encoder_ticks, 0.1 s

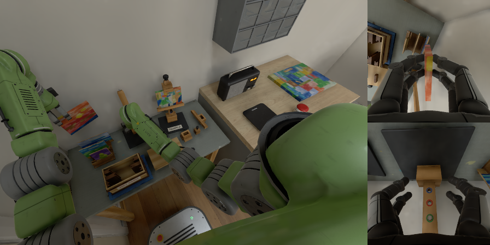R joints -20 18 23 62 145 92 80, 666 -22 87, 46 2 -89, -5 100 0, 79, tips 18 -48 147, 18 47 147, -18 47 147, -18 -47 147. L joints 2 38 50 31 117 149 -42, 667 231 304, 11 4 -99, 92 38 12, 10, tips 19 12 146, 18 -14 146, -18 -13 146, -18 12 146. Torso joints 731. Base. Camera 100 -34 789, 52 -28 -81, -47 -88 0
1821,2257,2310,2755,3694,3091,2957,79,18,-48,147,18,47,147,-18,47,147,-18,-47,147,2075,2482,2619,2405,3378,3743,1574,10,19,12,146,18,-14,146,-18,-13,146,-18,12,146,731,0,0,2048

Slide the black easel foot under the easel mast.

1822,2265,2301,2746,3700,3077,2963,79,18,-48,147,18,47,147,-18,47,147,-18,-47,147,2076,2482,2618,2405,3379,3743,1574,0,19,-9,135,18,17,129,-18,18,128,-18,-16,130,731,0,0,2048
